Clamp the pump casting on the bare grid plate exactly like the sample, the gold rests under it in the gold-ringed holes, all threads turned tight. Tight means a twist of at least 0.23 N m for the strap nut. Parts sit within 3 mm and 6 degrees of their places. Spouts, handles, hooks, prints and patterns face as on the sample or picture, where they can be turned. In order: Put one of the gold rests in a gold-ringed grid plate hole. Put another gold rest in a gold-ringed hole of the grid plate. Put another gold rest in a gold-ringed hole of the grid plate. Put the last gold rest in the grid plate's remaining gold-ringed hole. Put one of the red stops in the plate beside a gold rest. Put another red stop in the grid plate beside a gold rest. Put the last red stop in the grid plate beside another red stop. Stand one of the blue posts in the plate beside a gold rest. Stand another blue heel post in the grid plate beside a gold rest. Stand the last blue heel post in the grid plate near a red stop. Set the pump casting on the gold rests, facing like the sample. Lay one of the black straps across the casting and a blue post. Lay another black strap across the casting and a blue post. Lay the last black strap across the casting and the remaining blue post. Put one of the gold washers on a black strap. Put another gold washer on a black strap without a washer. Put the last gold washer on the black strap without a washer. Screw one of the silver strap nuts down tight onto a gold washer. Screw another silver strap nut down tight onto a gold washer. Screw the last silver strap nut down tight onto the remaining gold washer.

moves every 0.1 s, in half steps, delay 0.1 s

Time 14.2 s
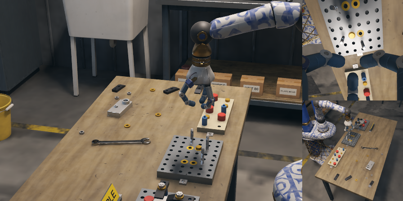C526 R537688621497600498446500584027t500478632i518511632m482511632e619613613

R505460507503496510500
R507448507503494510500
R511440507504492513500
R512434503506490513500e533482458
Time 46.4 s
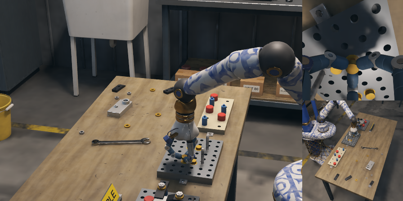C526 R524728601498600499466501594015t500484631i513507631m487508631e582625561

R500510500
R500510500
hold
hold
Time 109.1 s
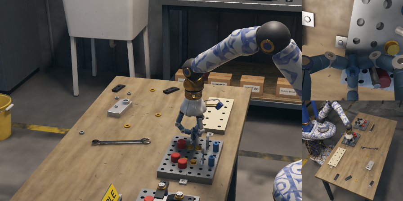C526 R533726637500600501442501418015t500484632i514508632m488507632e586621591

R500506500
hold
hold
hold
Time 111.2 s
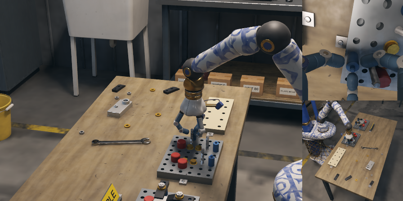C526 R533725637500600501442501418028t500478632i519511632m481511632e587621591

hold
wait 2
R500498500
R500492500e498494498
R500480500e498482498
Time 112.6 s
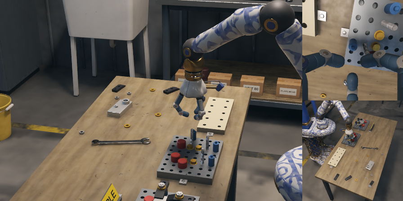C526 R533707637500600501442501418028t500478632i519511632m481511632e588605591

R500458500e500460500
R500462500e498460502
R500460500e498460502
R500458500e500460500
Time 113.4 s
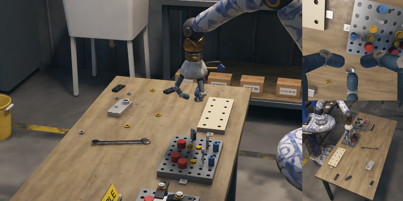C526 R533690637500600501442501418028t500478632i519511632m481511632e587587591

hold
hold
hold
hold
B501496498
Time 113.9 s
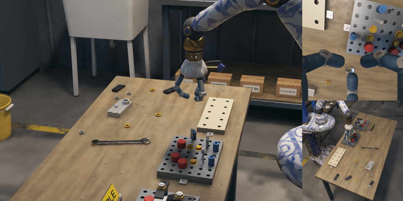C526 R533690637500600501442501418028t500478632i519511632m481511632e587586591

B504487494
B508476488
B511466483
B513458479
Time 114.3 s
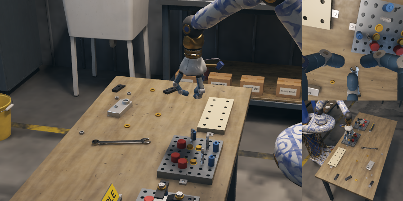C526 R533690645500600502441501419028t500478632i519511632m481511632e586586597

R500500502 B515451475
B517445472
B518440470
B519438469
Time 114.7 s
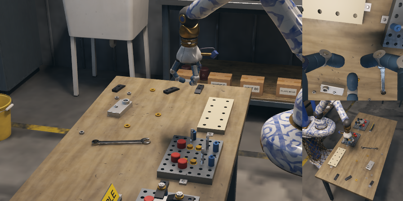C526 R532690675500600501435501424028t500478632i519511632m481511632e581586623

B519438469
B518439470
B517442471
B516448474
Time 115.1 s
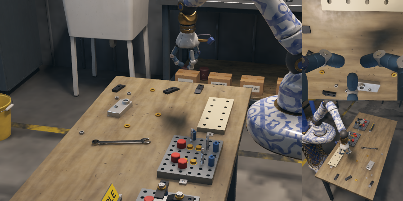C526 R534690713500600501428501431028t500478632i519511632m481511632e578586657

B514455477
B512462481
B509471486
B506482491
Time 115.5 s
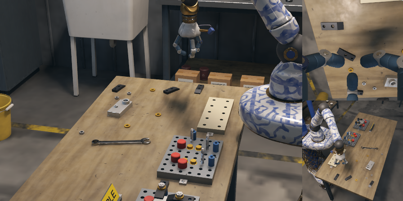C526 R538690742500600501423501436028t500478632i519511632m481511632e578586683

B503493496
hold
hold
hold
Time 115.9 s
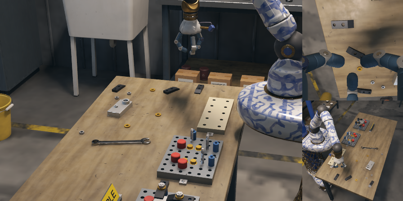C526 R539690749500600501422501437028t500478632i519511632m481511632e578586689

hold
B501503500
B504513500
B506522500
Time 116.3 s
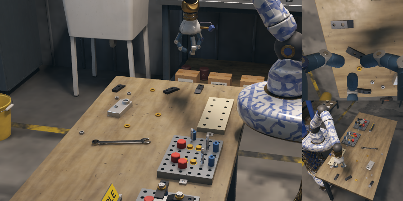C526 R539690748500600501422501437028t500478632i519511632m481511632e578586689

B507523500
B505514500
B506504499
B512499500
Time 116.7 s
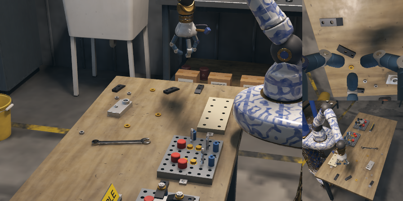C526 R534690740500600502422501437028t500478632i519511632m481511632e573586681

B518499500
B518500500
B511500500
hold
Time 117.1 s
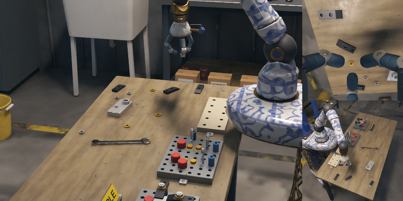C526 R528690743500600501422501437028t500478632i519511632m481511632e567586683

hold
hold
hold
hold
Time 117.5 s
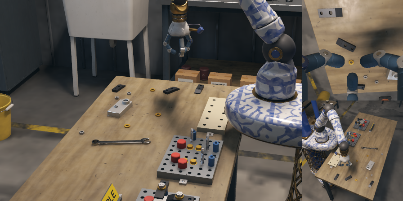C526 R527690743500600501422501437028t500478632i519511632m481511632e566586684

hold
R487482492500492500500t500496500i504502500m496503500
R470468482500482500500t500490500i509505500m492505500
R444472465500472500500t500488505i513508507m487508506
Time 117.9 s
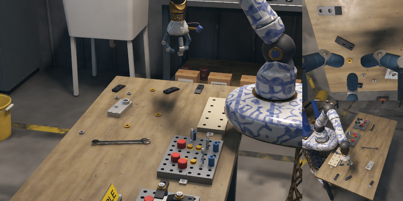C526 R525687742500600501425501434031t500476632i520512632m479512632e566586683

R417486452500462500500t500486511i515509513m485509513
R402496444500454498500t500483514i515509513m484510513
R399498439498450498500t500482509i516509508m484509508
R399500439498448500500t500486504
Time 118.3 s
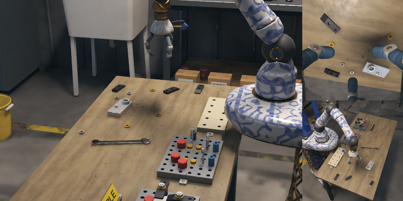C526 R507684731501600501448502414072t500457644i538522645m461523645e562588680

R398504441498444502500
R398512441500444502500t500497500
R402522442500444502500t500499500
R408540444498444502500
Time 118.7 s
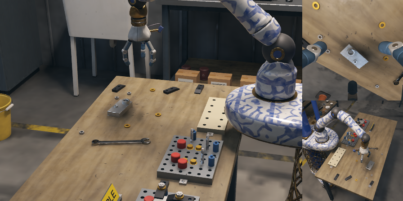C526 R485686718501600501488501401091t500446647i546527647m454527646e552595679

R416558449498444502500e442566495
R428578459500446502500
R444594467500448502500
R462604479500452502500
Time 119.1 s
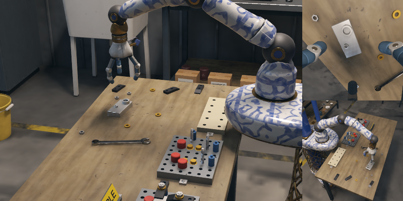C526 R467700707501600500530500405091t500446647i547527647m453527646e540610678

R475606487500458502500
R489588493500468502500
R496564500500478502500
R500534502
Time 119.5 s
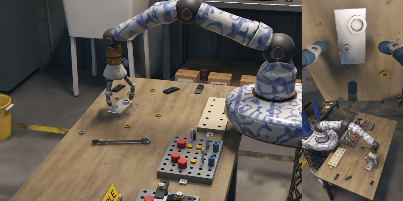C526 R463721704500600500556500417091t500446647i547527647m453527646e533624680

hold
R502500500500500500500
hold
R502502502
R502508502
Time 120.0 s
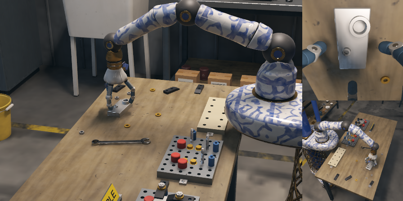C526 R463723704500600500558500419091t500446647i547527647m453527646e533626681

R503516504
R502524502
R500530500
R500528500
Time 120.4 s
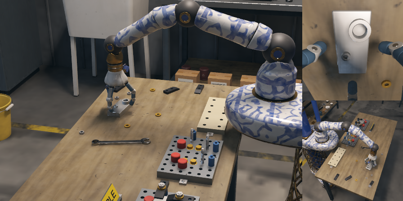C526 R463727705500600500558500419091t500446647i547527647m453527646e532628682

R500522500
R500518500
R500514500
R500508500
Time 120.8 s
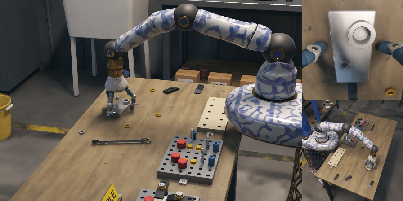C526 R463732705500600500558500419091t500446647i547527647m453527646e531632682

R500502500500498500500
hold
Rt500502500i498499500m503499500
Rt500505500i496497500m505498500
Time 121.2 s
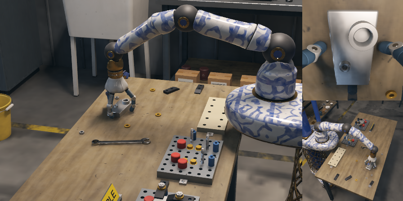C526 R463733705500600500559500419091t500446647i547527647m453527646e531632682

hold
Rt500505500i496497500m505497500
Rt500505500i496498500m505497501
Rt500505500i495498500
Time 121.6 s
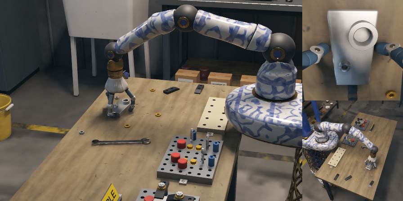C526 R463733705500600500559500419082t500452647i542524647m457525646e531632682

Rt500505498i495498499m504497500
Rt500505496i496498497m504498499
Rt500505495i496497496m504498499
Rt500505494i496497494m500500501
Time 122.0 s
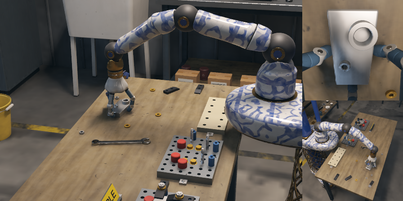C526 R463733705500600500559500419072t500458644i537521645m459523646e531632682

Rt500500501i496497494
Rt500508500i490494499m512493499
Rt500517497i481489497m524486494
Rt500525491i474484492m533481487
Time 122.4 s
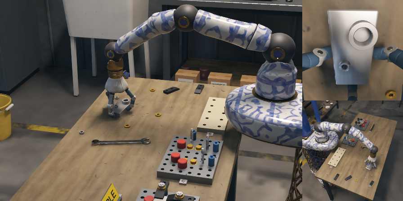C526 R463733705500600500559500419068t500460643i534520641m460523647e531632682

Ri474483490m531482488
hold
Rt500522492i475482490m527485490
hold
Ri476481490
R502498500
R502486500500504500500
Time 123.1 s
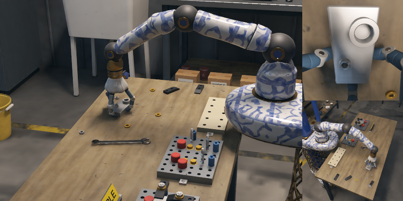C526 R463733705500600500559500419063t500461643i532521643m464521646e531632682

R500470498500508500500
R503444494502522502500i474481488
R510424487502536502500i474481488m523486491
R521416474500546500500
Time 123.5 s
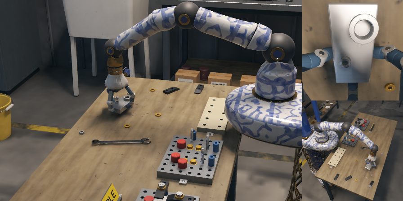C526 R463727704500600500552500414062t500461643i534520643m467520645e532627681

R529422461500552500500e522428454
R536436452500556498500
R543448445500556498500
R548462441500554500500i474480488m523486491
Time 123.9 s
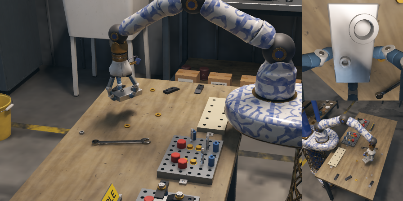C526 R469712696499600500516500401062t500461643i534520643m466520645e538611672

R548472439500554498500
R546480439500556498500
R546486441500556498500
R546490441500554498500i475479488
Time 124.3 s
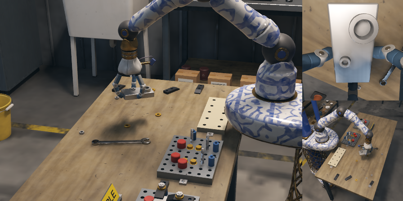C526 R479706683499600500474500403062t500461643i534520643m467520645e545599662

R546494441500554498500
R543496443500554498500
R543498443500554498500
R545498443500554498500e528482453
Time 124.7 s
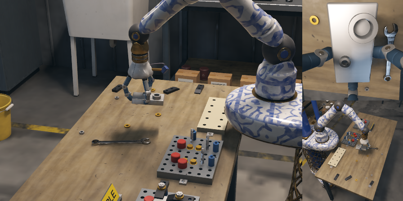C526 R489705671499600500437500423062t500461643i534519643m467520645e552593652

R545496445500554500500e530484453
R543496445500554500500
R543498443500554498500t500523492m521486492
R546498441500554498500
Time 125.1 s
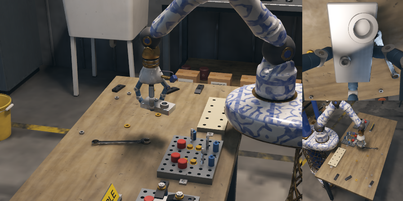C526 R499705658499600501411499455062t500461643i534519643m467520645e559589643

R543496443500554500500
R545496443498556500500
R546498441498556498500
R548498437500554498500t500524491i474479487m520486492
